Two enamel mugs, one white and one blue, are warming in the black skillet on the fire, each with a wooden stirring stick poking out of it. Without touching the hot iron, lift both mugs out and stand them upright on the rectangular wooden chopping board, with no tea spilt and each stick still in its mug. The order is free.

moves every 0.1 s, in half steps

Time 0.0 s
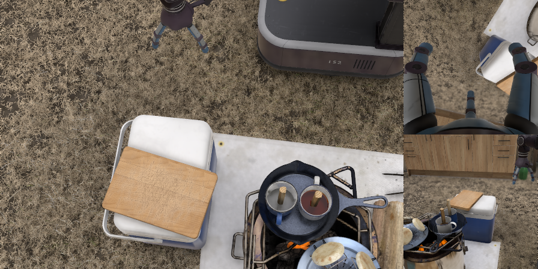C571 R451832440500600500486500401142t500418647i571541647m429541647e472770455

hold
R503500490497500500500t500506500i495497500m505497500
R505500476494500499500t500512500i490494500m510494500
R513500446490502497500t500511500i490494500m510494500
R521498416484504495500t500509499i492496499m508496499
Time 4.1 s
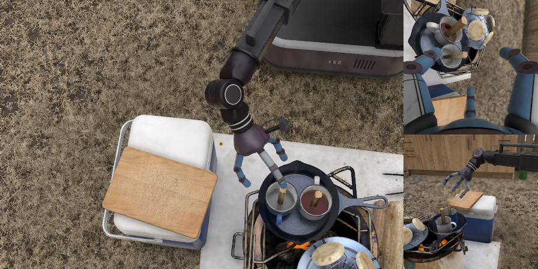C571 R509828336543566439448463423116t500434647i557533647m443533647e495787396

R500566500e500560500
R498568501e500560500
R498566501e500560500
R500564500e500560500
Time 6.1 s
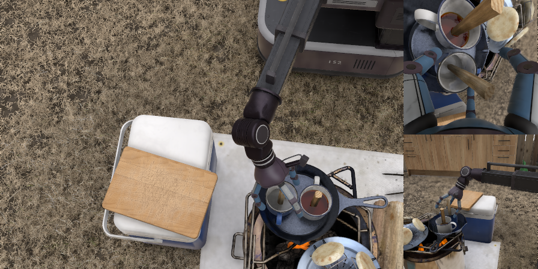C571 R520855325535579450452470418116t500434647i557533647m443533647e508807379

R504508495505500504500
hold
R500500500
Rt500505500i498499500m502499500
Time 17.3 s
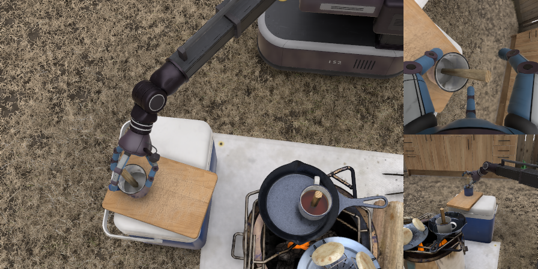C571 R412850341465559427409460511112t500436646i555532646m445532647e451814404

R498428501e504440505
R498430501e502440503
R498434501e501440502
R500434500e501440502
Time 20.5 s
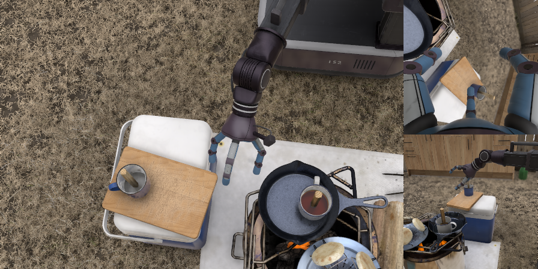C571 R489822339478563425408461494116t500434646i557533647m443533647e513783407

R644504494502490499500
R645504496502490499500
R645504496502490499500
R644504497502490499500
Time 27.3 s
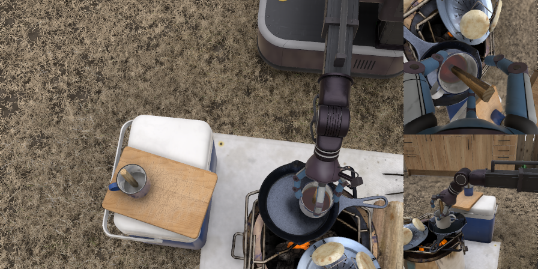C571 R539843322490579439408469475079t500445647i532519645m457527647e549795384

R500468500
hold
hold
hold
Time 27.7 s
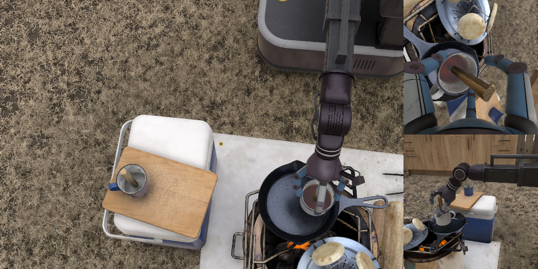C571 R539839322490580440408470474079t500445647i532519645m457526647e548790383

R496498501500502500500
R490498503499504498500
R475498503499506498500
R462498505500508500500
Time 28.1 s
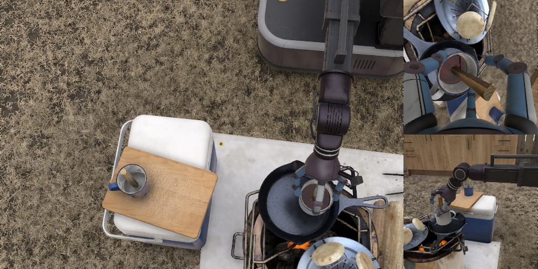C571 R538839322490579440408470476079t500445647i532519645m457526647e548790384

R445498506500510500500
R431498508500514500500
R414500508500518500500
R401500510500520500500
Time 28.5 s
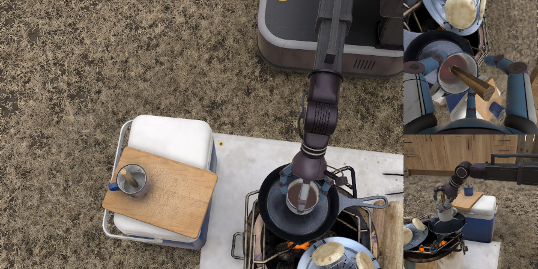C571 R527839323486579441406470482079t500445647i532519645m457526647e541790384

R385500512500524500500
R373500513500526500500
R363500513500528500500
R357500515500530500500
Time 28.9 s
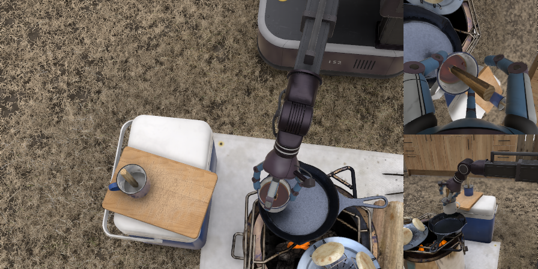C571 R508839325478579443405470495079t500445647i532519645m457526647e528790384

R356498516500530500500
R356498516501530502500
R356500516501530502500
R357500515501530502500
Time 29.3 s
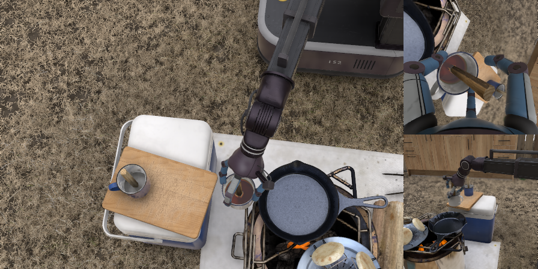C571 R484839327469579448405470511079t500445647i532519645m457526647e512790383

R362500514500528500500
R369498514500526500500
R381500513500524500500
R392500512500522500500
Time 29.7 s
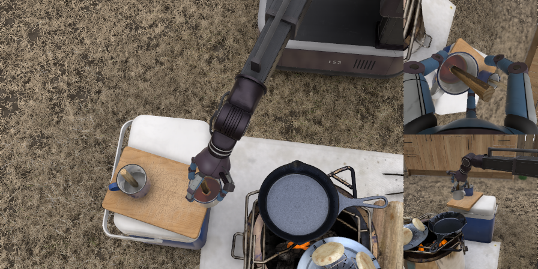C571 R462839329461579453408470525079t500445647i532519645m457526647e497790381

R408500510500520500500
R420498509500518500500
R436498507500514500500
R448498506501512502500
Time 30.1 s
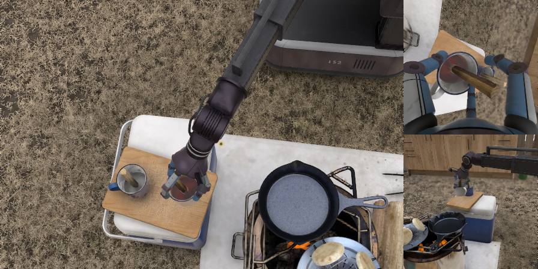C571 R447839331457579457411470535079t500445647i532519645m457526647e486790379

R464498504
R475500503
R487500502500502500500
hold
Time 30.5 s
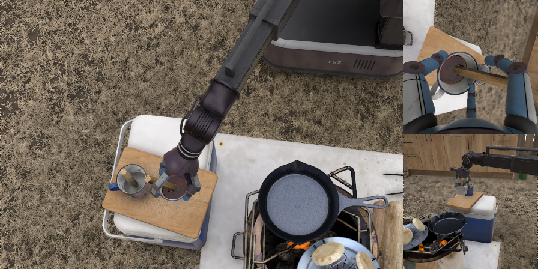C571 R442839332455579459412470537079t500445647i532519645m457526647e483790378

hold
hold
hold
hold
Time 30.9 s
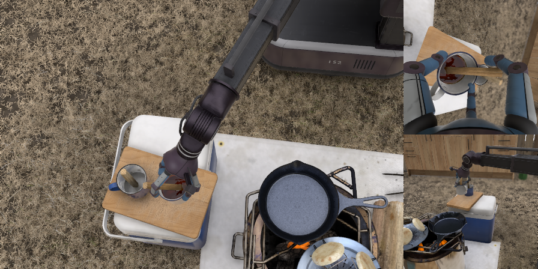C571 R442839332455579459413470538079t500445647i532519645m457526647e483790378

hold
hold
hold
hold
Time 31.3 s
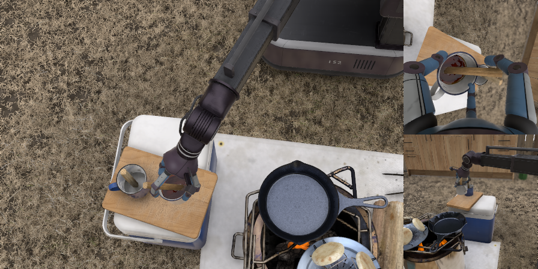C571 R442839332455579459413470538079t500445647i532519645m457526647e483790378

hold
hold
hold
hold
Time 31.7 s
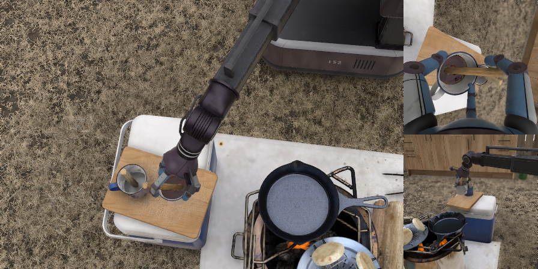C571 R442839332455579459413470538079t500445647i532519645m457526647e483790378

hold
hold
hold
hold
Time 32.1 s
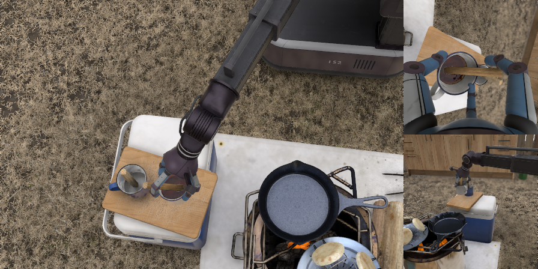C571 R442839332455579459413470538079t500445647i532519645m457526647e483790378

hold
hold
hold
hold
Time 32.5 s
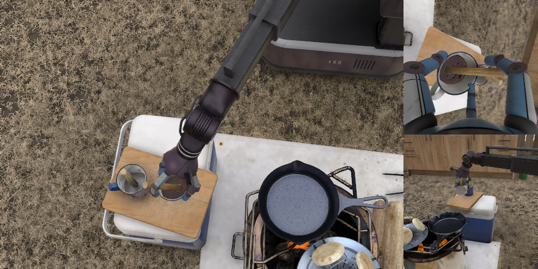C571 R442839332455579459413470538079t500445647i532519645m457526647e483790378

hold
hold
hold
hold
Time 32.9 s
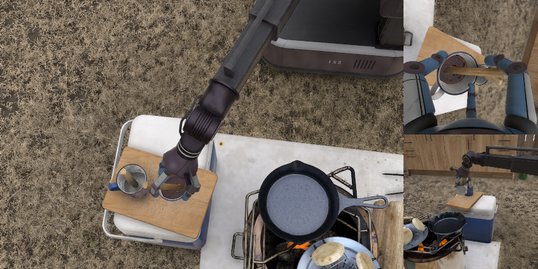C571 R442839332455579459413470538079t500445647i532519645m457526647e483790378

hold
hold
hold
hold
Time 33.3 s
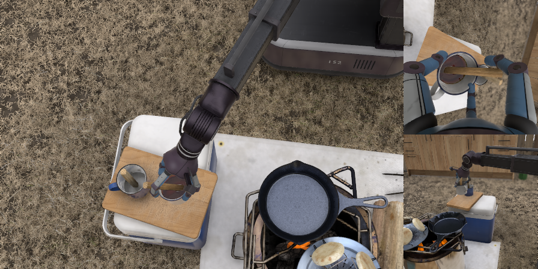C571 R442839332455579459413470538079t500445647i532519645m457526647e483790378

hold
hold
hold
hold
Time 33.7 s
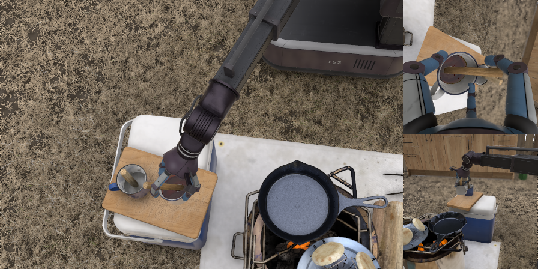C571 R442839332455579459413470538079t500445647i532519645m457526647e483790378

hold
hold
hold
hold
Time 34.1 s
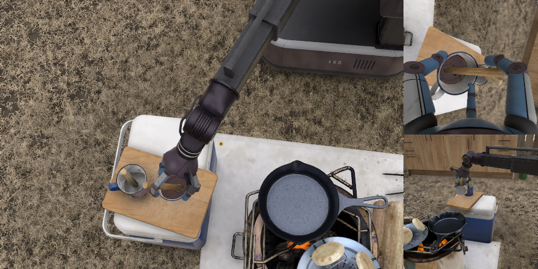C571 R442839332455579459413470538079t500445647i532519645m457526647e483790378

hold
hold
hold
hold
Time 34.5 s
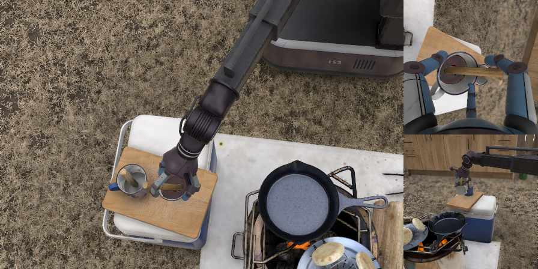C571 R442839332455579459413470538079t500445647i532519645m457526647e483790378

hold
R501508502e500510500
R501522502e500524500
R500542500e497540500
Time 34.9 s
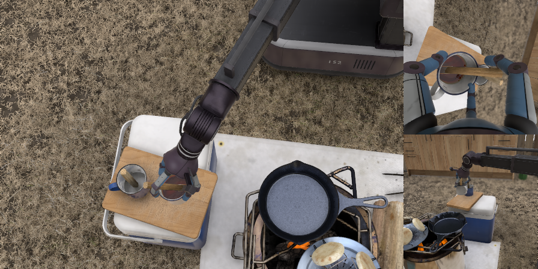C571 R442840332455579459413470538079t500445647i532519645m457526647e483791378

R500560500e495552496
R500572500e493558493
R500572500e494560495
R501568502e496560498
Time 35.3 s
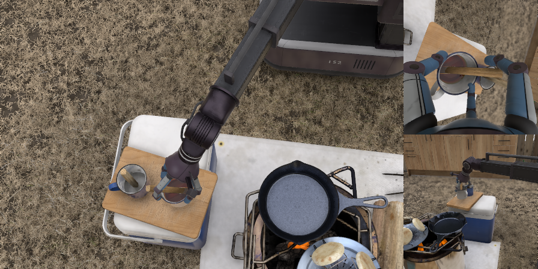C571 R442850332456580460412470537079t500445647i532519645m457526647e482800378

R501560502498500501500e501560502
R501544502e504550505
Re502530503
R500508500
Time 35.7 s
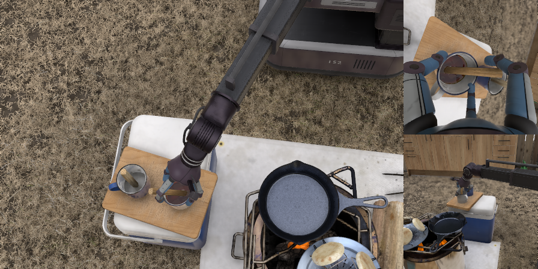C571 R442858332455580459412470538079t500445647i532519645m457526647e482809378

hold
hold
hold
hold
